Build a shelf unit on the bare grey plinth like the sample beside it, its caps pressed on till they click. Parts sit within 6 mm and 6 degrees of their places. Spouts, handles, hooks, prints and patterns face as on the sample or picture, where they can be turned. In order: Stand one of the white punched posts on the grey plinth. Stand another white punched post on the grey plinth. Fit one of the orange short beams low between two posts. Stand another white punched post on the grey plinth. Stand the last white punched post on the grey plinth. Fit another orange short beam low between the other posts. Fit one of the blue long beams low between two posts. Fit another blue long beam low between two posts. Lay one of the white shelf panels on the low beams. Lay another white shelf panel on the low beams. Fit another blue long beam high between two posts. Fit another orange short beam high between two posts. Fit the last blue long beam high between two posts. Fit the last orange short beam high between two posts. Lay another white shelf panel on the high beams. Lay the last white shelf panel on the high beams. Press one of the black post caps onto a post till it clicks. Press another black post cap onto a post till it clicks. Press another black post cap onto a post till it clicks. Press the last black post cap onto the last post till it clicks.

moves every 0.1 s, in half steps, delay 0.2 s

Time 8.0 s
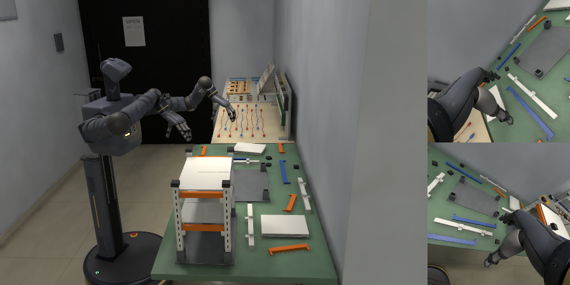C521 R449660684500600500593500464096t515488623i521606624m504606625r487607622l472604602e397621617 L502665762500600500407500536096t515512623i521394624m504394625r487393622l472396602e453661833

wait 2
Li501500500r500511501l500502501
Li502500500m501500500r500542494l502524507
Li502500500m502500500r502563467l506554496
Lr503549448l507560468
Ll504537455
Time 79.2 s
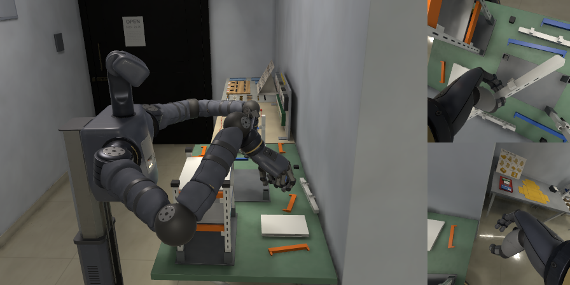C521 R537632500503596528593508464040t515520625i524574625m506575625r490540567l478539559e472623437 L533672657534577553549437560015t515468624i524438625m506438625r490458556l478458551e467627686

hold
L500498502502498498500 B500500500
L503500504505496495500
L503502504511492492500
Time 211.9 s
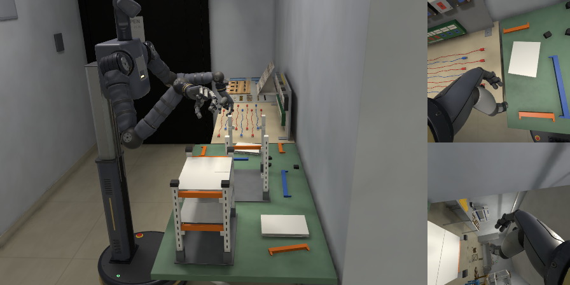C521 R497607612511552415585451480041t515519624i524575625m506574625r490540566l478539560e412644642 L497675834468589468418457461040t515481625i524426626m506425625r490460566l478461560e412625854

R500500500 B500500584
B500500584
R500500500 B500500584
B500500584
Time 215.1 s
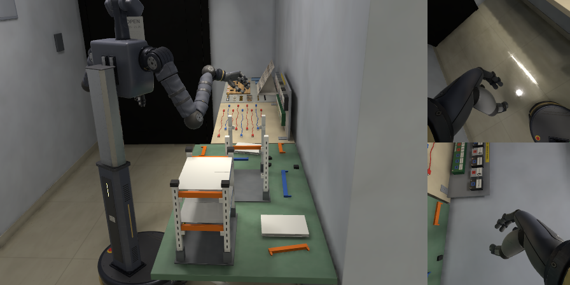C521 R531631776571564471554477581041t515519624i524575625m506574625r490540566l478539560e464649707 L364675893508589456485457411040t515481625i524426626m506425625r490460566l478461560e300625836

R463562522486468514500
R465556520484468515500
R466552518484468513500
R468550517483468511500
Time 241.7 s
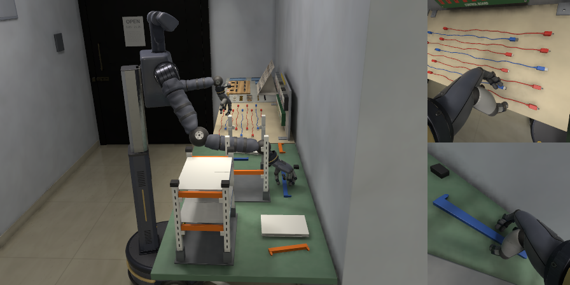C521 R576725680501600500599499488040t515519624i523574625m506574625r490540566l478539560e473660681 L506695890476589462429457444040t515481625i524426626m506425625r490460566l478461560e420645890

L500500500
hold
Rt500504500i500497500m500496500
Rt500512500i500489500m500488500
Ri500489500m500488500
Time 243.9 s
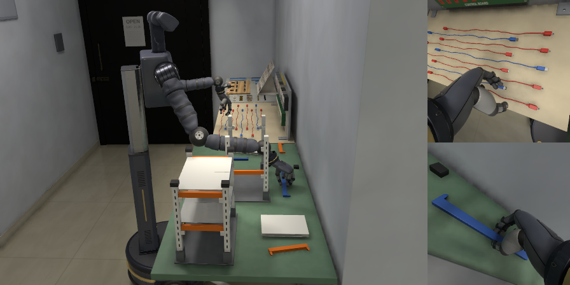C521 R576723679500600500599500488015t515530624i523560625m506560625r490542557l478541552e473660680 L506695890476589462429457444040t515481625i524426626m506425625r490460566l478461560e420645890

R474462480494488499500
R467448485486478498500
R460440492481472497500
R457434497479470497500
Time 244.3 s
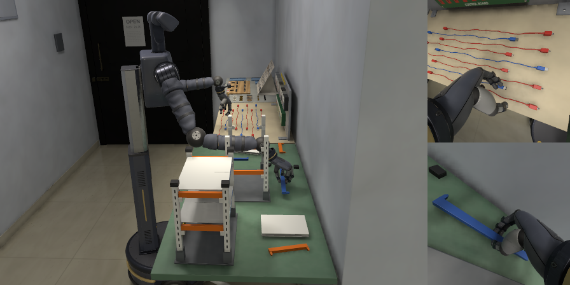C521 R572717675501600496600499494015t515530624i523560625m506560625r490542556l478542551e467659673 L506695890476589462429457444040t515481625i524426626m506425625r490460566l478461560e420645890

R455430497479468497500
R455428497479468497500
R455428497479468497500
R453426497479468495500
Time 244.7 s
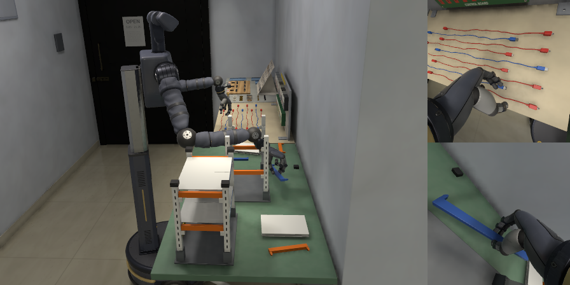C521 R563702674506598481598497517015t515530624i523560625m506560625r490542556l478542551e457653660 L506695890476589462429457444040t515481625i524426626m506425625r490460566l478461560e420645890

R453428497479470495500
R455432499479470497500e468448452
R460438500477470498500
R464444502477470496500
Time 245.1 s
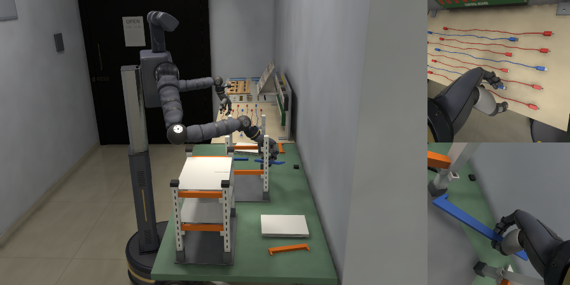C521 R552684673517593467590499543015t516530624i523560625m506560625r490542556l478542551e449642648 L506695890476589462429457444040t515481625i524426626m506425625r490460566l478461560e420645890

R466450501477470496500
R468454501477472496500
R468458503477472496500
R470462505477472496500
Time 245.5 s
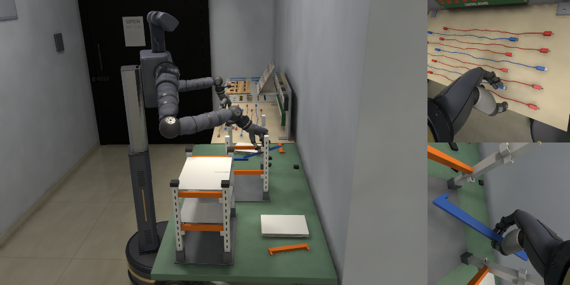C521 R546674673527586457580504560015t516530624i523560625m506560625r490542556l478542551e443631641 L506695890476589462429457444040t515481625i524426626m506425625r490460566l478461560e420645890

R472466504477472496500
R474468504475472494500
R474474504475472494500
R476478504475472494500
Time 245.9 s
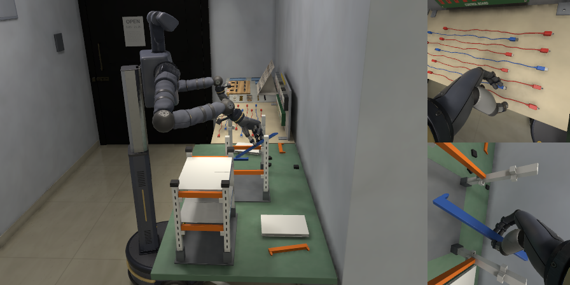C521 R540666673541576450566513574015t516530624i523560625m506560625r490542556l478542551e437625638 L506695890476589462429457444040t515481625i524426626m506425625r490460566l478461560e420645890

R479480505475472496500
R481482507475474494500
R481486509475474494500
R483490509475474494500t500517495r499501500
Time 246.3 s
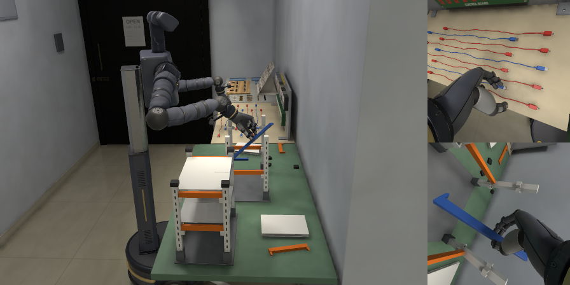C521 R535660675557562446548527583015t516530624i523560625m506560625r490542556l478542551e432622637 L506695890476589462429457444040t515481625i524426626m506425625r490460566l478461560e420645890

R485492506473474494500
R485496508473474494500e479510505
R487498508473476494500e479514507
R487498510473476494500e481514507
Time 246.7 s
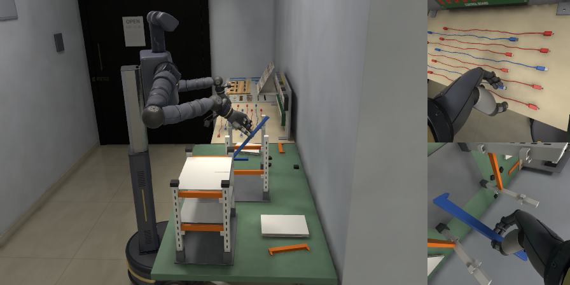C521 R532658676570549448533543584015t515530624i523560625m506560625r490543556l478542551e427621637 L506695890476589462429457444040t515481625i524426626m506425625r490460566l478461560e420645890

R487502510473476494500e481512507
R490506512473476494500e486504504
R494508511471476495500
R496512513471476495500e496502501
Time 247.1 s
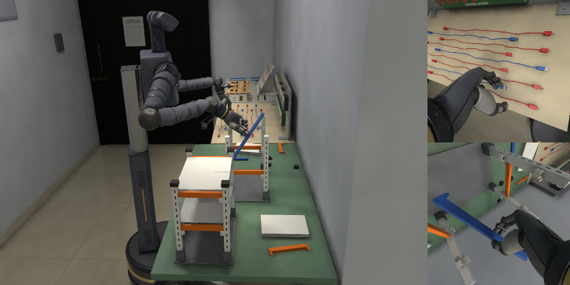C521 R530658679580536452522556579015t515530624i523560625m506560625r490543556l478542551e423624639 L506695890476589462429457444040t515481625i524426626m506425625r490460566l478461560e420645890

R496514515471476495500e493516507
R498518514471478495500e498510502
R499522516471478495500
R503526516469478495500
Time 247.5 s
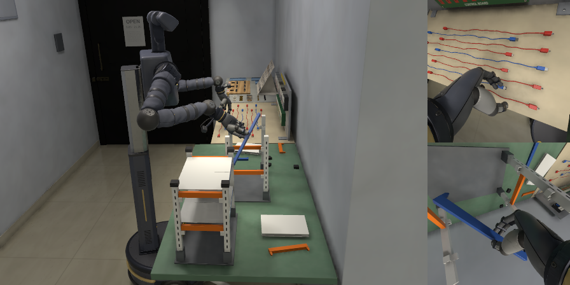C521 R530660682589523460512572568015t515530624i523561625m506560625r490543556l478542551e423625639 L506695890476589462429457444040t515481625i524426626m506425625r490460566l478461560e420645890

R505530517469480495500
R507536519469480495500
R509538519469480497500m499491496
R509538519467480497500
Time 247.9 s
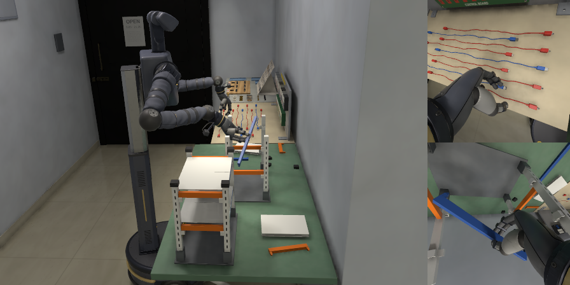C521 R531667686596510472505588548015t515530624i523561625m506560625r490543556l478542551e427625639 L506695890476589462429457444040t515481625i524426626m506425625r490460566l478461560e420645890

R510538515467482497500
R510536513467482499500
R512536510467482499500
R513536506467482499500
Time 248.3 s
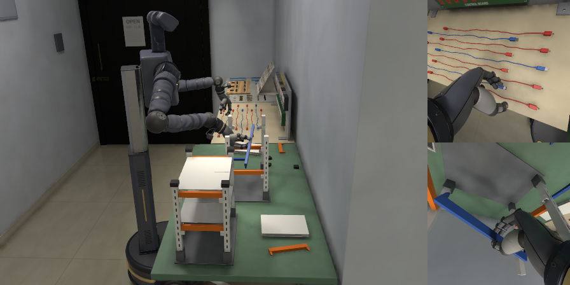C521 R534675690599503485501597526015t515530624i523561625m506560625r490543556l478542551e434628640 L506695890476589462429457444040t515481625i524426626m506425625r490460566l478461560e420645890

R514534498470484501500
R517532491472486500500
R520532489482490501500
R523530490
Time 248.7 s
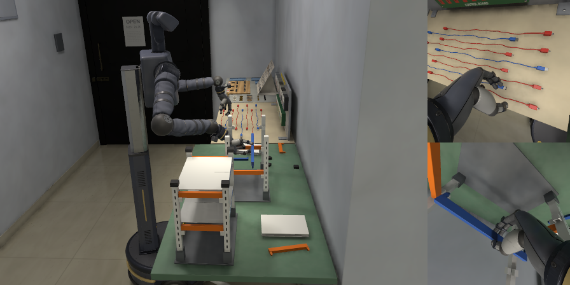C521 R536681691600500495500600505015t515530624i523561625m506560625r490543556l478542551e438632641 L506695890476589462429457444040t515481625i524426626m506425625r490460566l478461560e420645890

R517522493
R512512496
Rt498516495
hold
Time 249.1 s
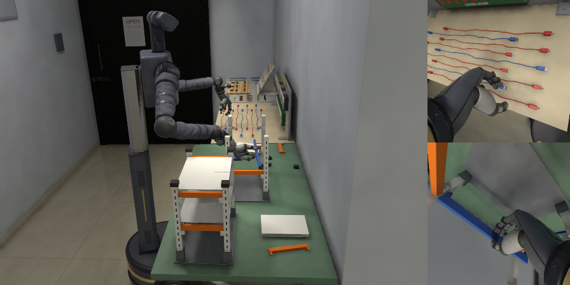C521 R541687689600500499500600500015t516530624i523561625m506559625r490543556l478542551e440634643 L506695890476589462429457444040t515481625i524426626m506425625r490460566l478461560e420645890

hold
R500500500496502501500
R502500500494502499500
R502500500490502500500
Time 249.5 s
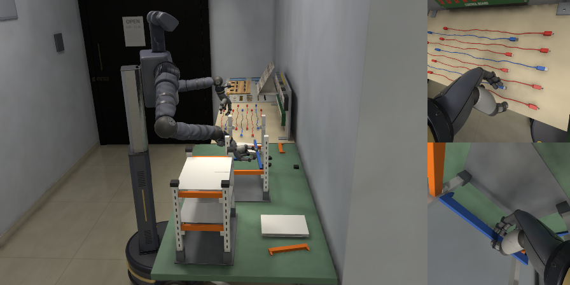C521 R541687689600501498499600499015t516530624i523561625m506559625r490543556l478542551e440635643 L506695890476589462429457444040t515481625i524426626m506425625r490460566l478461560e420645890

R504500499488502500500
R506498501488502500500
R506500499488502500500t496517494m500494497
R510500498
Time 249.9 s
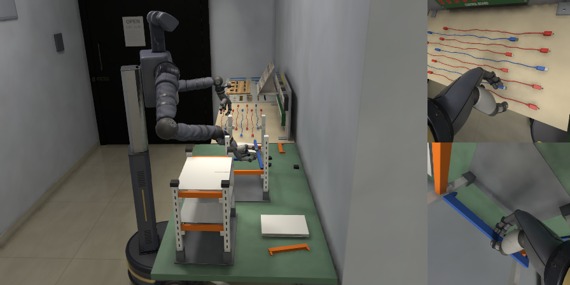C521 R542687689600500497500600492015t517530624i523561625m505558624r490543556l478542551e442637644 L506695890476589462429457444040t515481625i524426626m506425625r490460566l478461560e420645890

R516500497t495517495
R517500495
R515500492498500500500
R513500492
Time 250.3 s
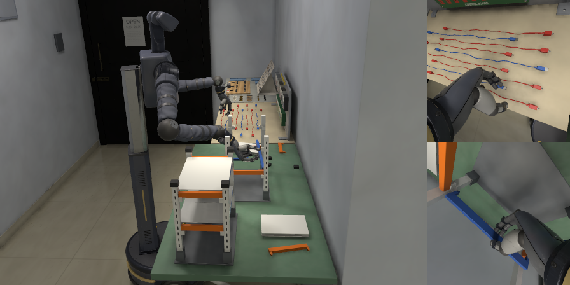C521 R545687688600500496500599489015t514530624i523560625m506560625r490543556l478542551e443638645 L506695890476589462429457444040t515481625i524426626m506425625r490460566l478461560e420645890

R513498494500504500500e503510508
R514498498500508500500t501516495i500493498m500490496
R514500502500510500500
R511506504
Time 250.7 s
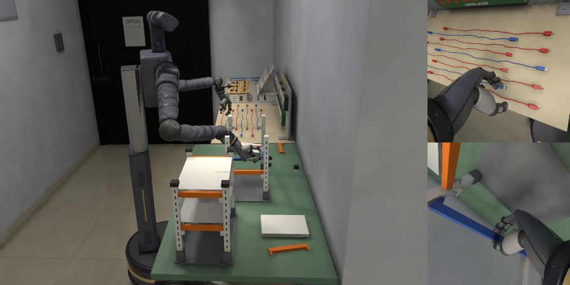C521 R548687687600500492499599488015t513530624i524560625m506561625r490543556l478542551e445640647 L506695890477589462429457444040t515481625i524426626m506425625r490460566l478461560e420645890

R505512505500504500500
R500512502
R500510500
hold
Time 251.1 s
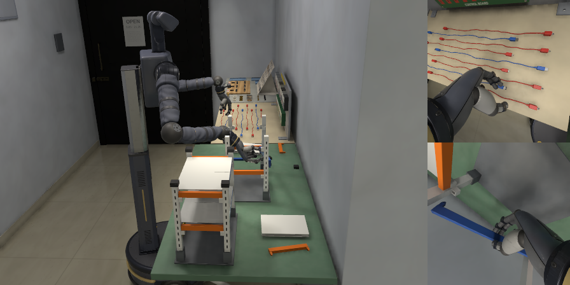C521 R549689688599500490499599488015t513530624i524560625m506561625r490543556l478542551e445644649 L506695890476589462429457444040t515481625i524426626m506425625r490460566l478461560e420645890

Rt502516495
hold
hold
R500494500
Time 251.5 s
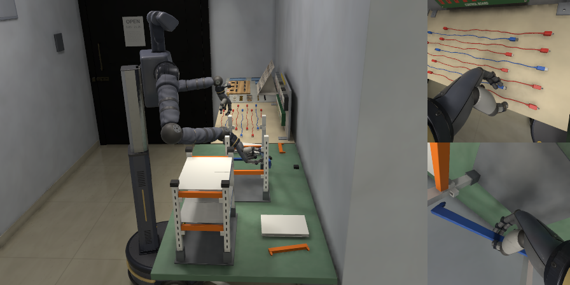C521 R549690688599500490499599489015t514530624i524560625m506560625r490543556l478542551e445644650 L506695890476589462429457444040t515481625i524426626m506425625r490460566l478461560e420645890

R498488500
R494486501502498500500
R490488502504498499500
R484492501508496499500
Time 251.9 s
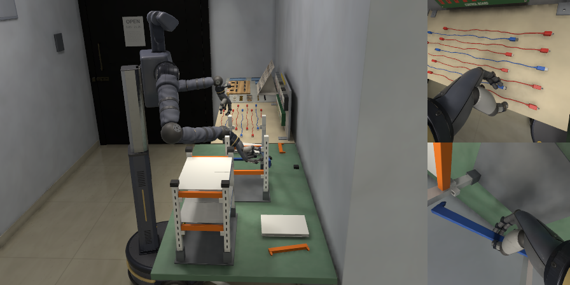C521 R548688688600500491499599490015t514530624i525560625m506560625r490543556l478542551e445643649 L506695890476589462429457444040t515481625i524426626m506425625r490460566l478461560e420645890

R476498502510494498500t503517495i498492498
R472500502510492500500
R474498504510492500500
R481498505508494499500
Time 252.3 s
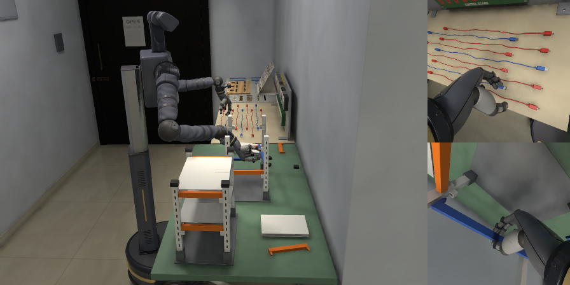C521 R544688688600500495499600496015t515530624i524560626m506560625r490543556l478542551e442638645 L506695890476589462429457444040t515481625i524426626m506425625r490460566l478461560e420645890

R486500504504496499500
R492500501502498500500
hold
hold
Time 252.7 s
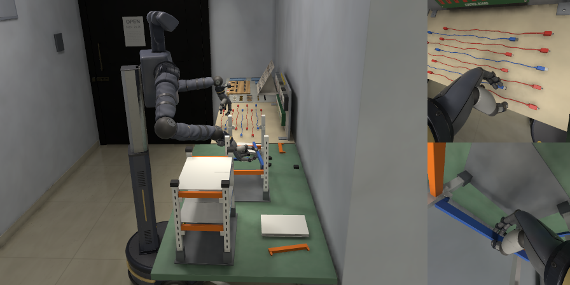C521 R541687689600500498500600500015t515530624i524561626m506560625r490543556l478542551e440635643 L506695890476589462429457444040t515481625i524426626m506425625r490460566l478461560e420645890

hold
R502498500498502500500
R502498500498504502500
R502498500497508505500i498491497m500492497
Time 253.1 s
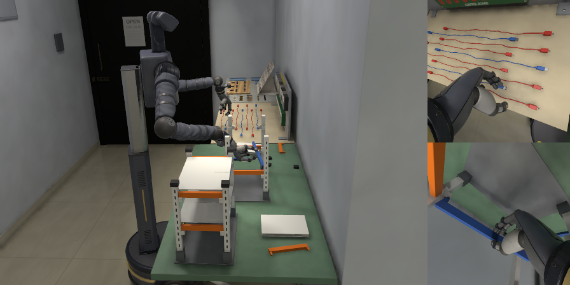C521 R541687689600500497500600499015t515530624i524561626m506560625r490543556l478542551e440635643 L506695890476589462429457444040t515481625i524426626m506425625r490460566l478461560e420645890

R504498499497510505500
R508498499496508503500
R510500498496506503500
R514498498
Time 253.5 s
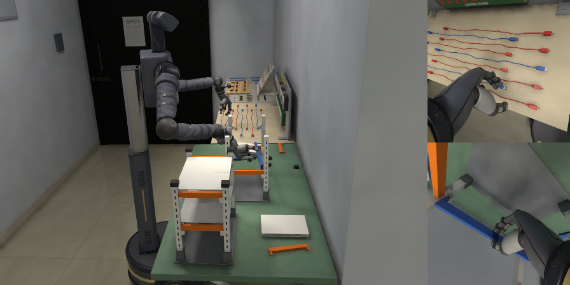C521 R542687689600503492497600497015t515530624i524561626m507560625r490543556l478542551e442637645 L506695890476589462429457444040t515481625i524426626m506425625r490460566l478461560e420645890

R516498497
R513500494
R511500490
R511498490500502500500
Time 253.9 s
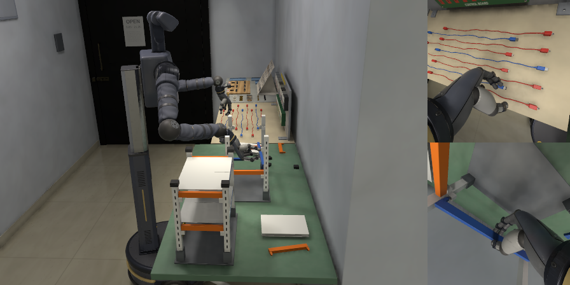C521 R545687688599504490496600497015t515530624i524561626m507560625r490543556l478542551e444638646 L506695890476589462429457444040t515481625i524426626m506425625r490460566l478461560e420645890

R511498494500506500500
R512500500500508500500
R515502504500508500500
R511508504500506500500
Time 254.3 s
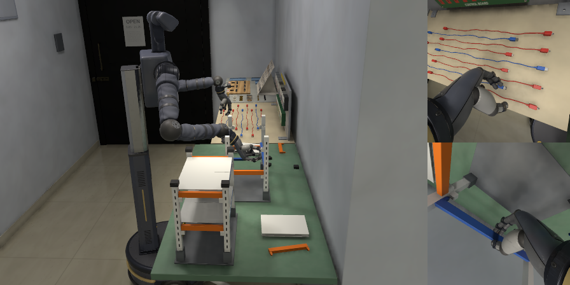C521 R548687686599504487496600497015t515530624i523561626m507560625r490543556l478542551e445640647 L506695890476589462429457444040t515481625i524426626m506425625r490460566l478461560e420645890

R505510503
R498512502
R498510500
hold
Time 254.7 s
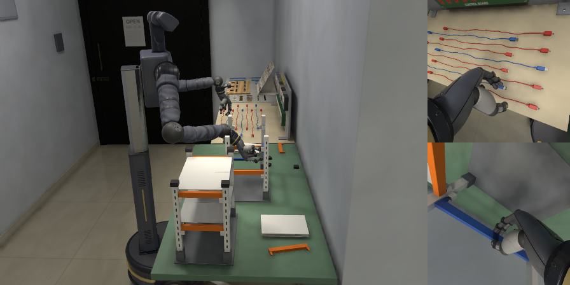C521 R549689687599504484496600497015t515530624i523561626m507560625r490543556l478542551e446643649 L506695890476589462429457444040t515481625i524426626m506425625r490460566l478461560e420645890

hold
hold
R500502500
R500506500500500502500
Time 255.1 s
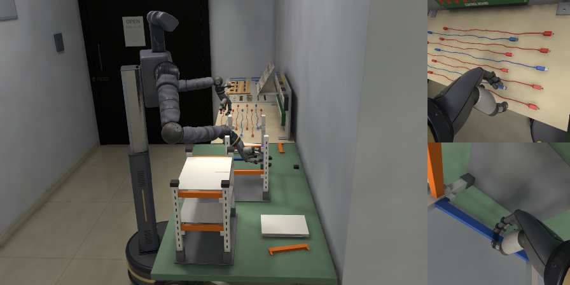C521 R549690687599504484496600497015t515530624i523561626m507560625r490543556l478542551e446644649 L506695890476589462429457444040t515481625i524426626m506425625r490460566l478461560e420645890

R500510502
R500512500
R500512500
R498508500
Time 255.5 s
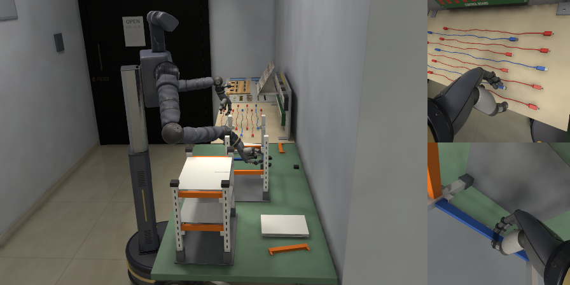C521 R549692687599505484495600497015t515530624i523561626m507560625r490543556l478542551e446644650 L506695890476589462429457444040t515481625i524426626m506425625r490460566l478461560e420645890

R498504500500498500500
hold
hold
hold
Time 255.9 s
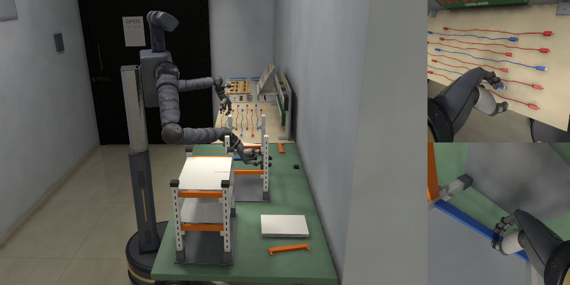C521 R549693687599504485495600497015t515530624i523560626m507560625r490543556l478542551e446645650 L506695890476589462429457444040t515481625i524426626m506425625r490460566l478461560e420645890

Rt501513496i499493497m499493497
Rt500505499i500497499m500498499
Rt500499500i500501500m500501500
R500500500t500499500i500503500m500502500
Rt500498500i500504500m500504500
Rt500497500i500505500m500505500
Rt500490499i500511500m500512500r500499502l500499501
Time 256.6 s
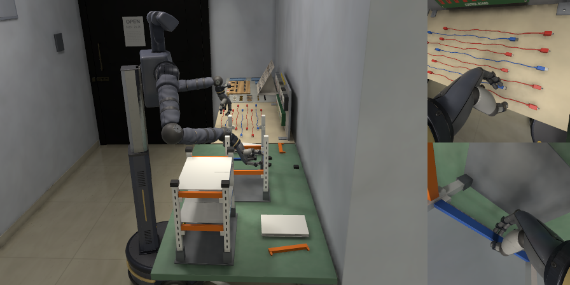C521 R549693687599505485495600497021t515527625i524563625m507562625r490543556l478542551e446645650 L506695890476589462429457444040t515481625i524426626m506425625r490460566l478461560e420645890

Ri500510500r500498506l501498505
Rt500495500m500507500r500499504l500499504
Rl501499506
Rt500501500r501498504
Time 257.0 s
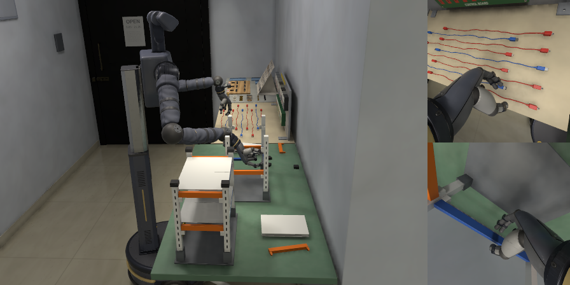C521 R549693687599505485495600497041t515518624i524574625m507573625r490541560l478540555e446645650 L506695890476589462429457444040t515481625i524426626m506425625r490460566l478461560e420645890

Rl501499503
Rr500499503
Rr500500502l500500501
Rl500500501
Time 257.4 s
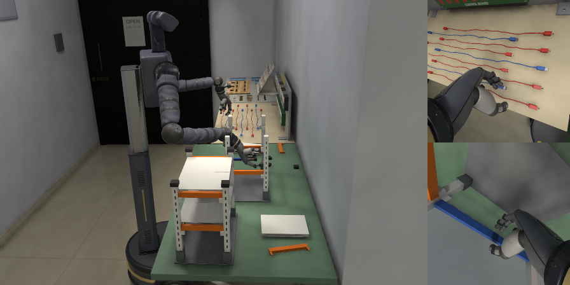C521 R549693687599505485495600497040t515519624i524574625m507574625r490539565l479539559e446645650 L506695890476589462429457444040t515481625i524426626m506425625r490460566l478461560e420645890

Rr500501501
R496500501 L498500500500496500500
R492500501e492504501 L494498501498492500500
R484500501e486502500 L484496503498488498500
R474500500 L472494502498486498500
R468500501506504501500 L452490504496482499500
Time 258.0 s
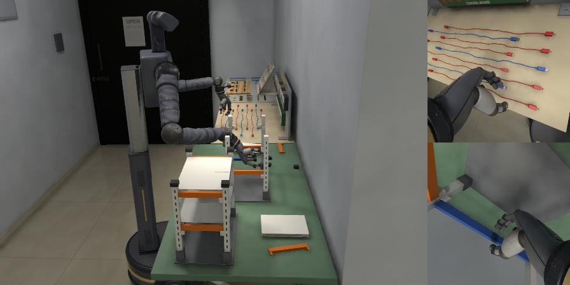C521 R548693687599505485495600497040t515519624i524574625m507574625r490540566l479539560e444645650 L506695890478589460432457441040t515481625i524426626m506425625r490460566l478461560e417645890

R466500503514508500500 L436486506494478499500
R468500503522512500500 L420484507494472499500
R470500503529514501500 L408482509494470499500
R474498502533516501500 L404480509494468501500e402484485
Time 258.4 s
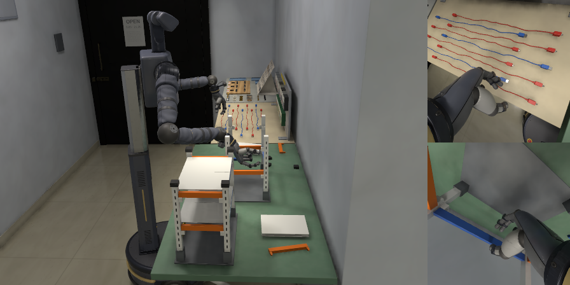C521 R541693688598506482495600504040t515519624i524574625m507574625r490540566l479539560e439644649 L495692891486588455441456433040t515481625i524426626m506425625r490460566l478461560e403641892

R476498500533518503500 L406480507494468501500e406494470
R476498500533518503500 L406482507492468501500
R478498500531518503500 L404484507492468499500
R478498500531518505500 L402484508494470501500
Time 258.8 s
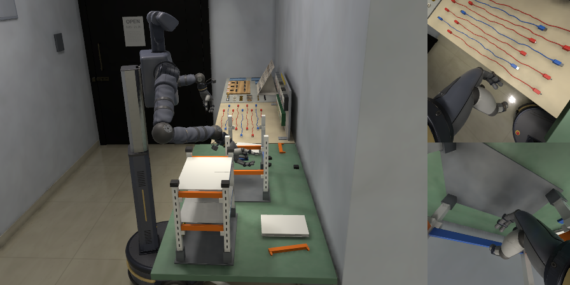C521 R535693688595513472495596529040t515519624i524574625m507574625r490540566l479539560e434642648 L475688893498586449458453422040t515481625i524426626m506425625r490460566l478461560e382639886

R478496500532518507500 L402482508494470501500
R478496500532518507500 L412484508494472501500
R478498500530518507500e474496500 L424486506494476501500
R480498501530518507500 L442490503496480501500
